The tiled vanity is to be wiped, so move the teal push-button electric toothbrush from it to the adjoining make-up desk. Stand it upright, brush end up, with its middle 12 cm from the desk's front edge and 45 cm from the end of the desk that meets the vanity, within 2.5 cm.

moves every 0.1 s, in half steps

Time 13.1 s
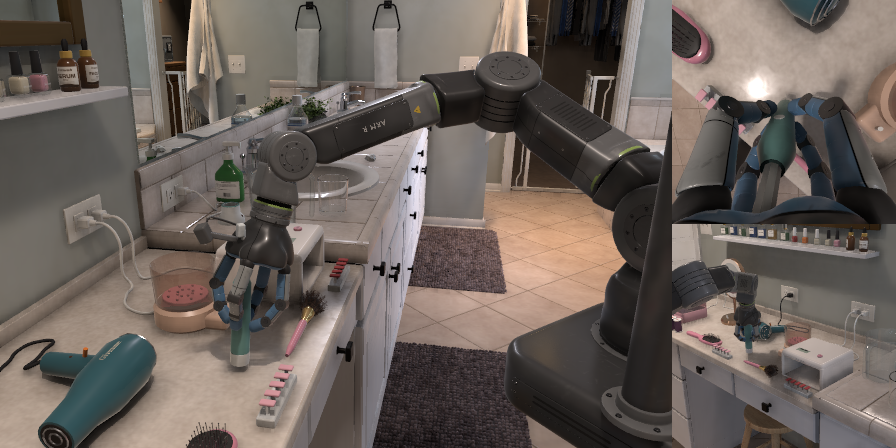C519 R463599442475594477521528594025t500478645i520497645m501518644r480499645e564521484

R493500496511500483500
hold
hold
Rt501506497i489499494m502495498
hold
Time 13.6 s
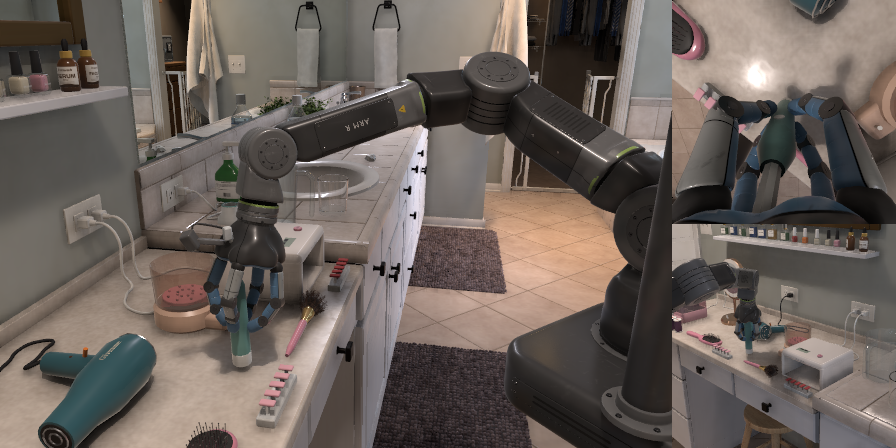C519 R462599441482597481523522595025t500478645i520497644m501518644r479499645e559521480

hold
R500502500499500501500
R500504497497500503500
R500508497496500504500
R500508497
R499510499
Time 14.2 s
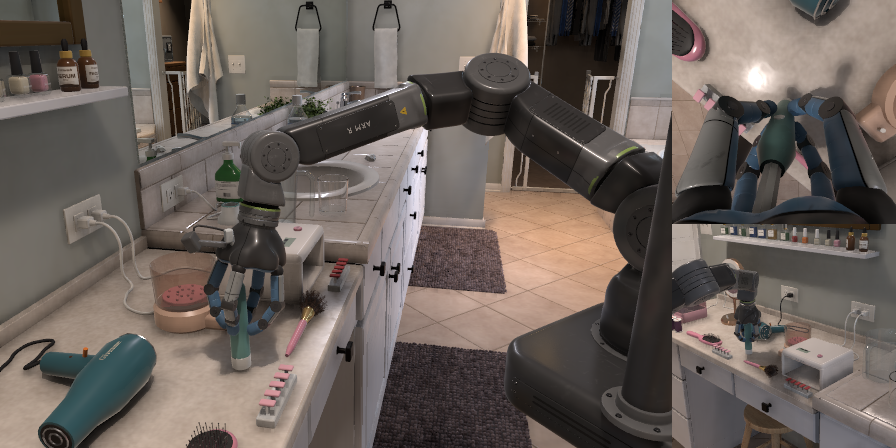C519 R462600441481596480522524594025t500478645i520497644m501518644r479499645e560521481

R500508500
R499506501
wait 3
R500502500t501505498i492499496m501496498
Rt500502499i497500499m500499499r501500500
Rt500499500i501500500m500501500r499500500
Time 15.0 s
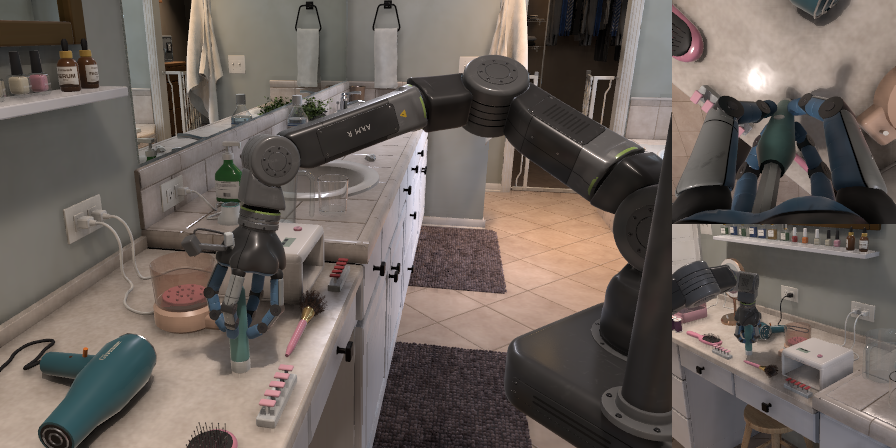C519 R462602441480596480522525594026t500477645i521497645m501519643r479499645e560522482

Rt500499500i501500500m500502500r498500500
Rt500498500i502500500m500502500r497500500
Rt500498500i502500500m500503500r497500500
Rt500494500i507501500m500508501r492500500
R500500500t500490501i511502501m500513502r489500501
Ri511502501m499512502r490501501
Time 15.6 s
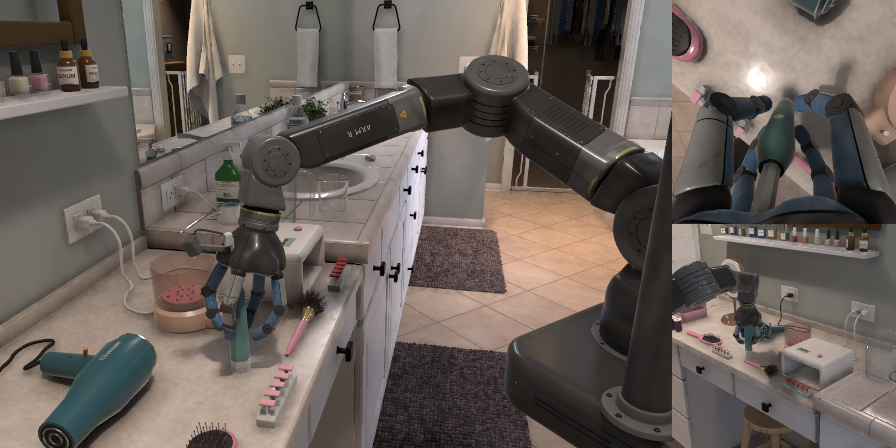C519 R462602441480596480522525594045t500468646i529498645m501529645r470499646e560522482

Rt500494501i508502502m499509502r493501501
hold
hold
Rt500497500i504501500m500504500r496500500
R501498501t500491500i509501500m500509500r491500500
R506498503t500486500i514501500m500514500r486500500
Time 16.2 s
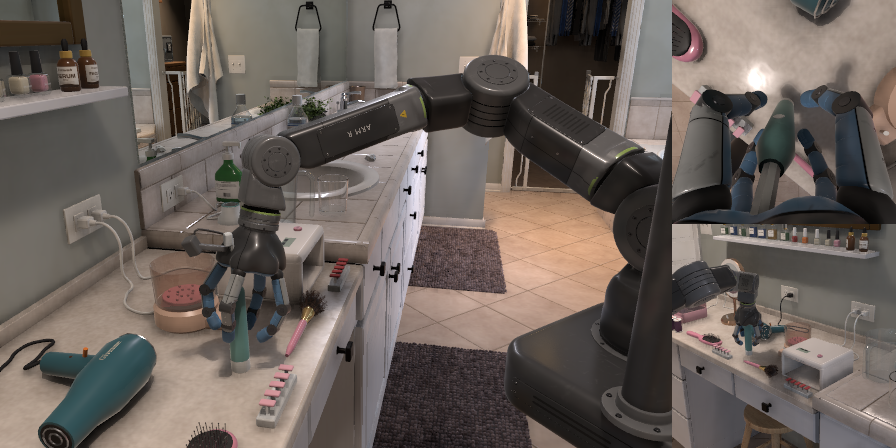C519 R462602441480596480522525594061t500461646i538500647m500538646r462500646e560522482

R510496507t500487500i514500500m500514500r486500500
R513492509
R513478509
R513464507
R510442504
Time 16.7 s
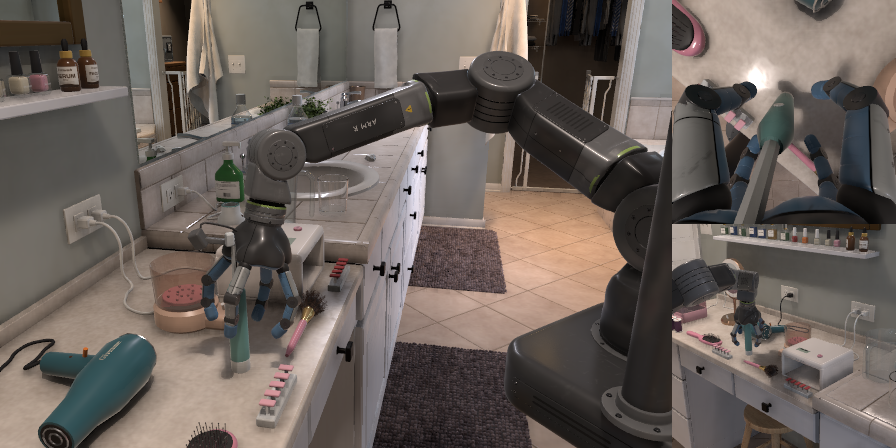C519 R464600442480596480522525594087t500449646i551500647m500551646r449500646e562520483

R510426504
R514414505499500501500
R520408508499500504500
R534406516497500506500
R549406524496500507500
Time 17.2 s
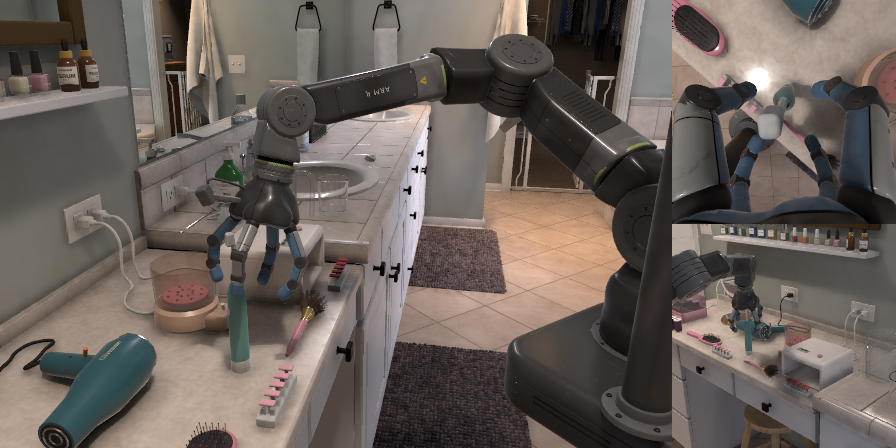C519 R468583444478595479522526594087t500449646i552500647m500552646r448500646e569514483

R563412532495500509500e590456518
R573418539495500509500
R581430543495500509500
R582442544495500509500
R571456539495500509500
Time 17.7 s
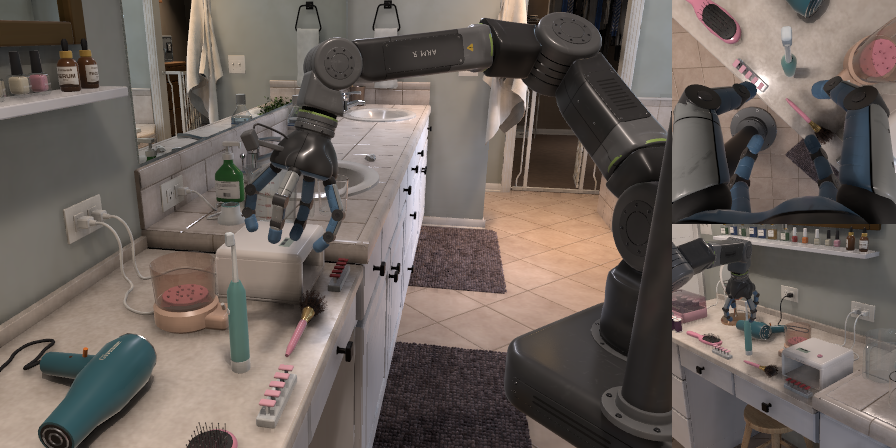C519 R481567451472593476520530593087t500449646i552500647m500552646r448500646e588506487

R552470529
R530482517
hold
hold
hold
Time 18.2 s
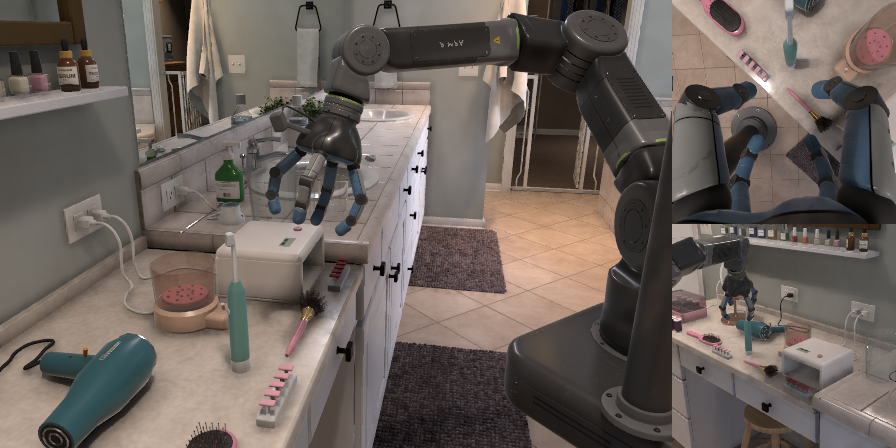C519 R488563454470592474519532593087t500449646i552500647m500552646r448500646e597506489

hold
hold
hold
hold
hold
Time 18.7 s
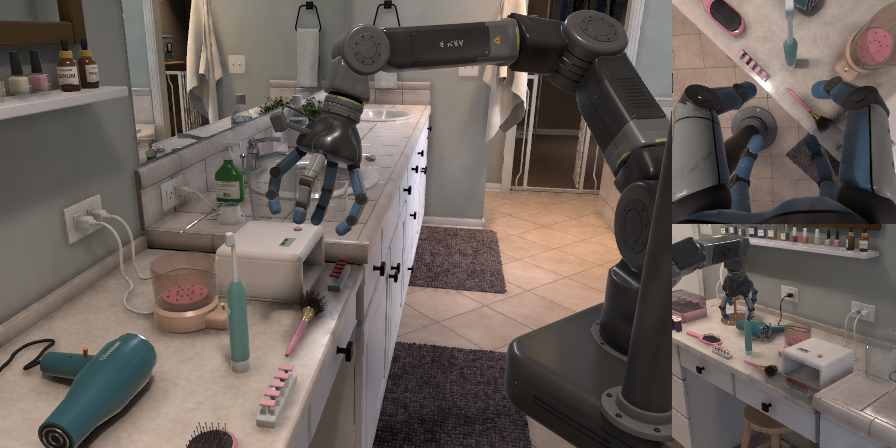C519 R488563455470592474519532593087t500449646i552500647m500552646r448500646e597506489

hold
hold
hold
hold
hold
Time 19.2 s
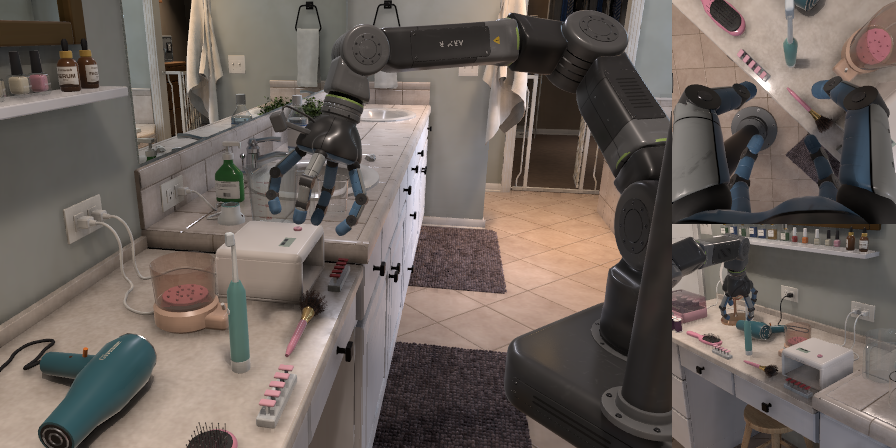C519 R488563455470592474519532593087t500449646i552500647m500552646r448500646e597506489

done
